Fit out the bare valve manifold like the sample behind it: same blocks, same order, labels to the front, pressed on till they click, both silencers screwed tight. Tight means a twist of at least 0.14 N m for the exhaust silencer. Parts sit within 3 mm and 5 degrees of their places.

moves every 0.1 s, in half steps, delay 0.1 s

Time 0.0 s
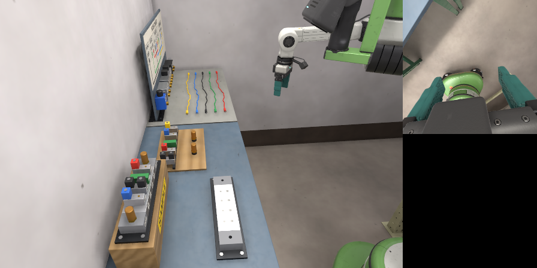C534 R588631524500600500557500582094e670565515

hold
R500494500
R500482500e500482500
R500470500e500470500
R500470500e500468500
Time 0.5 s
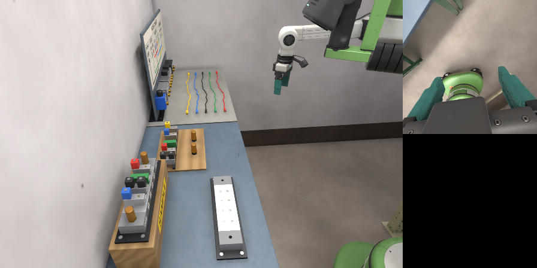C534 R588628524500600500557500582094e670564515

R500484498
hold
hold
hold
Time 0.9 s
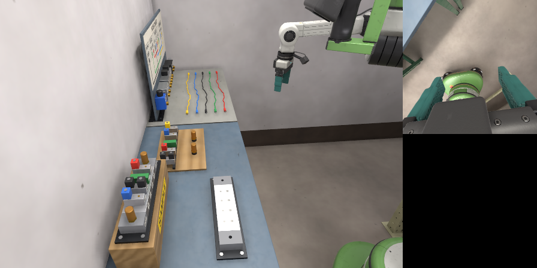C534 R588625523500600500557500582094e670560515

hold
R500498500
B502499500
B505498502
B509497503
B514495504
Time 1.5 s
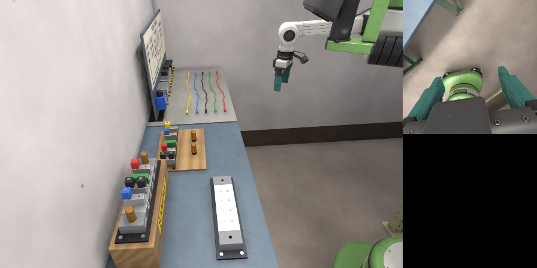C534 R587625524500600500556500583094e669559516

B519493506
B523491508
B526490509
B530489509
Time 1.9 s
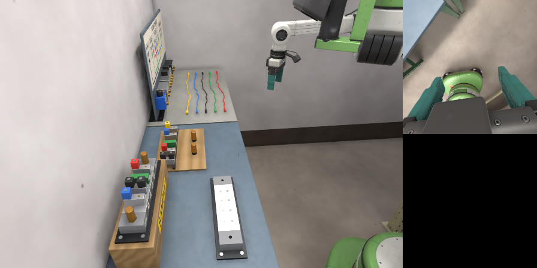C534 R580625529500600500555500584094e662559523

B533487510
B536486512
B538486513
R500500500 B539486513
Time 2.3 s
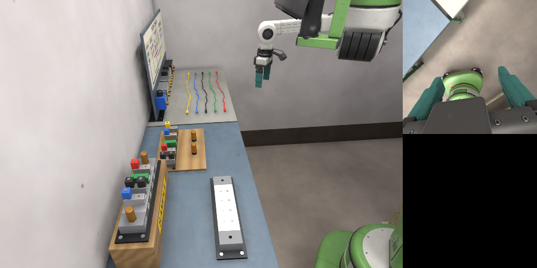C534 R567625538500600500552500585094e649559534

B540485513
B541484513
B541485513
B540485512
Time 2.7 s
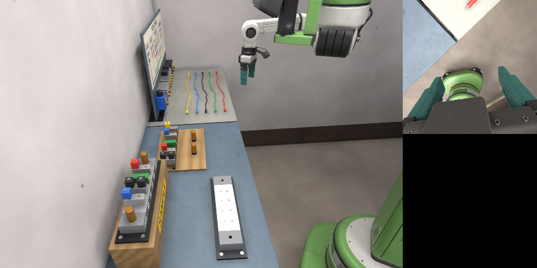C534 R550625547500600500549500587094e632559547

B539485512
B537486512
B535487511
B532488510
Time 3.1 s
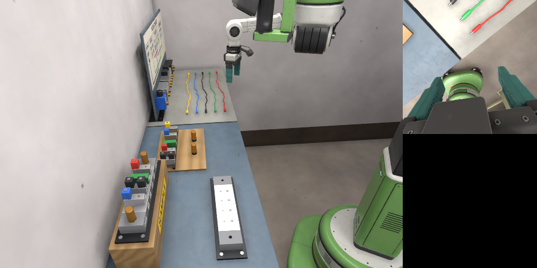C534 R533625557500600500546500589094e616559559

B529489510
B525491509
B521492507
B517494505
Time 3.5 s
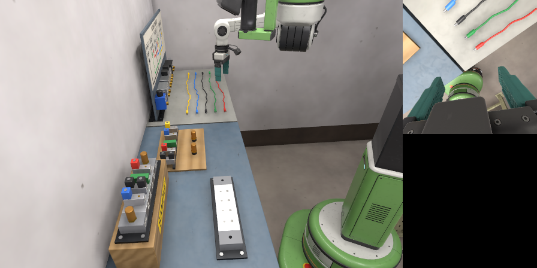C534 R521625563500600500543500590094e603559567

B513495504
B508497502
hold
hold
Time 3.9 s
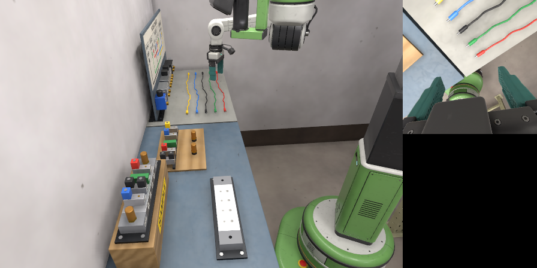C534 R515625566500600500542500591094e597559571

hold
hold
R482504480500496500500
R463508457500492500500
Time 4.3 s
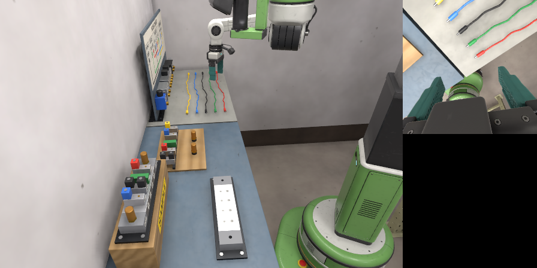C534 R515625566500600500542500591094e597559571

R445512439500488500500
R438512428500486500460
R432514422500484500460
R430516422500484500460
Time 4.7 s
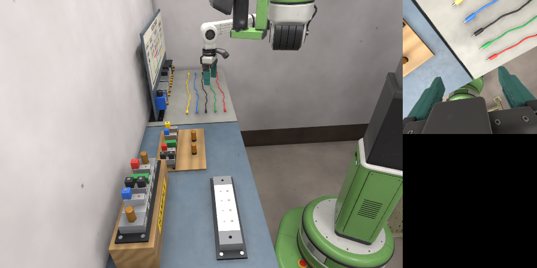C534 R505627554500600500535500594094e584561574

R430516422500484500460e400520498
R430514420500484500460e402520494
R432514420500486502500e400518486
R432514420500486502500e402512482
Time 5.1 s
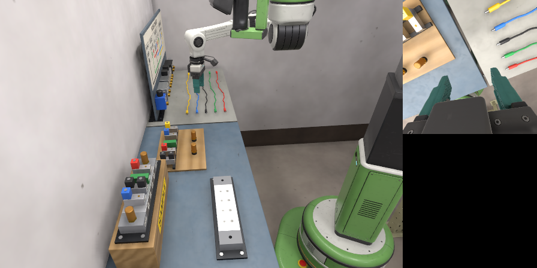C534 R490631538501600500523500597065e563564574

R432514420500484500500e399516474
R430516422500484500500
R430516422500484500500
R432520422500484502500
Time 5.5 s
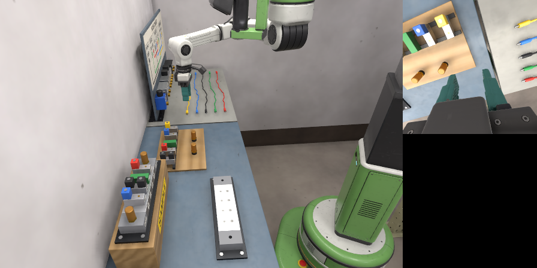C534 R475634521501600500513500599043e542567568

R436532426500484502500
R442548433500486500500
R455564449500490500500
R471572467
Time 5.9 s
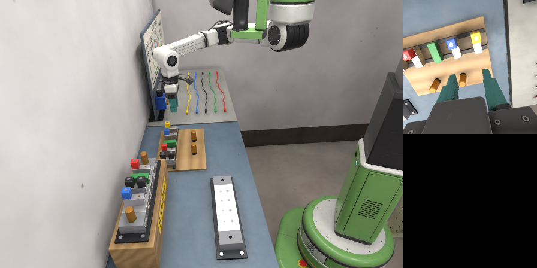C534 R461641506501600500501500600043e523571558

R486564486498498502500
R496550494e500534490
R500526498e504522496
hold
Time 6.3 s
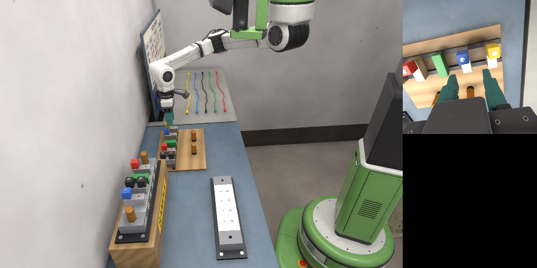C534 R457654501501600500499500600043e519579553

hold
hold
R504520494502498500500
R506542488
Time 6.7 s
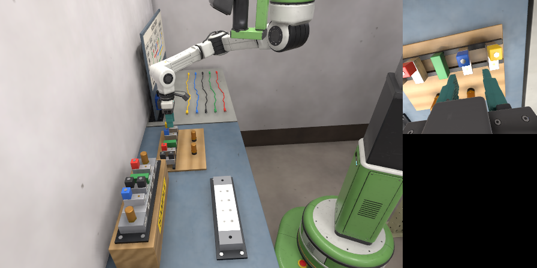C534 R457656501500600500499500600043e519580553

R504560488500498500500
R502564496
R502556498
R500540500
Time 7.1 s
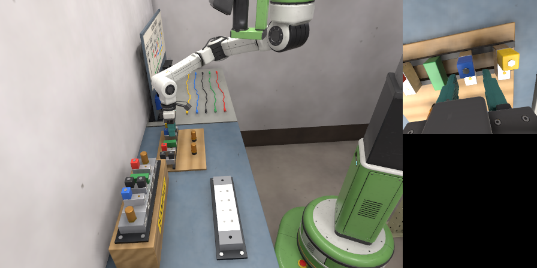C534 R458668499500600500498500600043e518585551

R502522500
hold
hold
R498498500500500502460
R498498500500500502460
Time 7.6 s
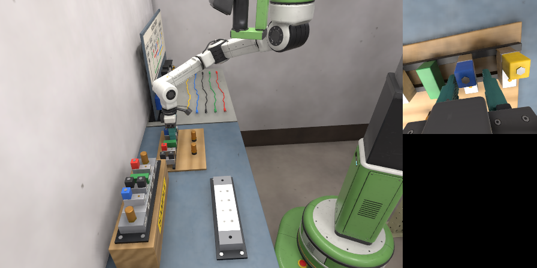C534 R458672499500600500498500600043e519588549

R500498500500500500460
hold
R500500500500500500464
hold
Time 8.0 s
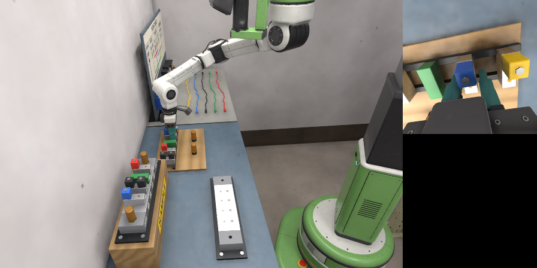C534 R458672499500600500498500600027e519588549

hold
hold
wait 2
R500470500e502490506
R500438498e500472512
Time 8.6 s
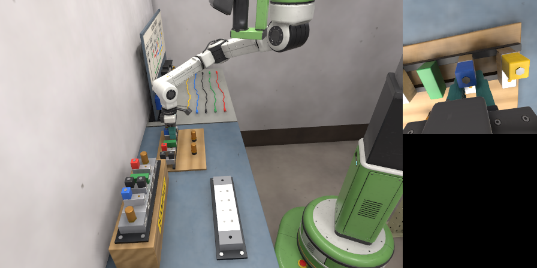C534 R458672499500600500498500600021e519588549

R502408498e498452518
R506400490e496450516
R517412464
R532436433
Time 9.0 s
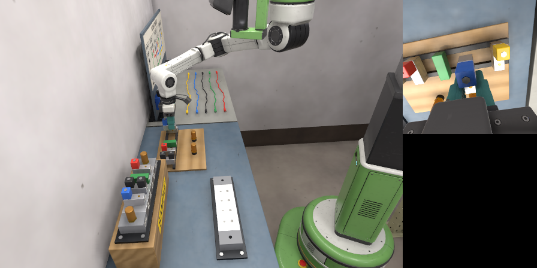C534 R458656498499600500498500600021e519580553

R542466409
R546486399
R548498397e459516457
R548500397e457518451
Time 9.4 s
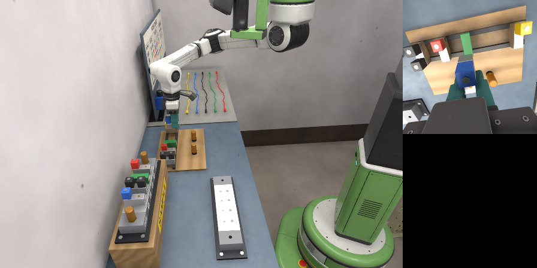C534 R466647481499600500498500600021e512577549

R548500397e455520443
R548498397e454518437
R548498397e452518429
R546498397e454520423
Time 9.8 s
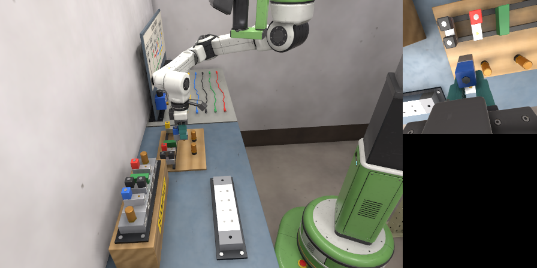C534 R476647459500600500498500600021e503581537

R546498397
R548500397
R548500397
R548498397
